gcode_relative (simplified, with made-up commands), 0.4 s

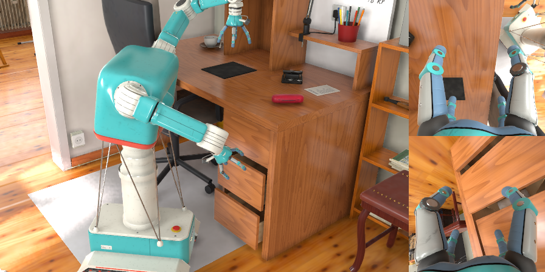R 425 69 525, 56 34 -75, 44 65 62, 111, tips 0 -63 123, 62 0 123, 0 62 123, -62 0 123. L 383 433 995, 0 0 -100, 0 -100 0, 126, tips 0 73 123, 73 0 123, 0 -73 123, -73 0 123. Camera 524 -1731 1548, -12 89 -44, 99 13 0

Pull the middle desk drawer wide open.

T1 G91 G1 X-1.9 Y1.7 Z-10.3 A0.0 B0.0 C0.0 S112.0
T2 G91 G1 X0.8 Y-0.9 Z-11.3
